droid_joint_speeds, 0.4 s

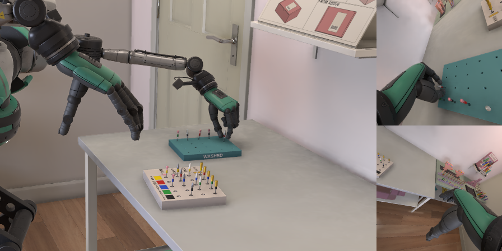R joints 69 130 -32 123 120 -65 9, 370 -418 294, 0 0 -100, 100 0 0, 96, tips 15 -12 123, 21 106 124, 4 106 125, -13 107 122, -28 104 102. L joints 95 54 -88 60 119 -49 -54, 688 347 41, 15 -3 -99, -70 70 -12, 4, tips 15 -33 124, 16 -61 125, 7 -44 74, -10 -40 66, -22 -39 59. Torso joints 159. Camera 437 -1421 614, 8 95 -30, 100 -7 4

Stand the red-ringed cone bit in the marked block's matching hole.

[0.00, 0.00, 0.00, 0.00, 0.00, 0.00, 0.00, 0.00, 0.000, 0.000, 0.000, 0.000, 0.000, 0.000, 0.000, 0.000, 0.000, 0.000, 0.000, 0.000, 0.000, 0.000, 0.000, 0.00, 0.00, 0.00, 0.00, 0.00, 0.00, 0.00, 1.00, 0.000, -0.016, 0.000, 0.000, 0.010, 0.000, 0.000, 0.000, 0.000, 0.000, 0.000, 0.000, 0.000, 0.000, 0.000, 0.000]
